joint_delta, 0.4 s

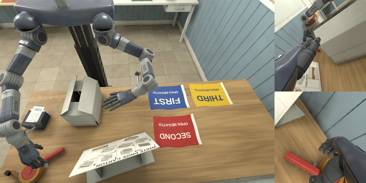R joints 21 68 -68 44 67 -52 -13, 703 -147 910, 0 0 -100, 87 48 -1, 70, tips 15 4 125, 22 89 126, 4 89 125, -13 90 122, -27 90 109. L joints 74 65 -70 82 113 -88 -70, 453 292 1025, 6 -28 -96, -24 93 -29, 30, tips 56 -104 74, 27 -143 97, 4 -153 102, -18 -145 97, -40 -124 84. Torso joints 619. Base. Camera 833 351 1745, -54 6 -84, 6 100 3

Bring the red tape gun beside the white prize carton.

R502507498505503493505501t500500500i500499500m500500500r500500500l500502499 L500508504504506498508501t500500500i500500500m500499500r500500499l500500500 T486 B500500500
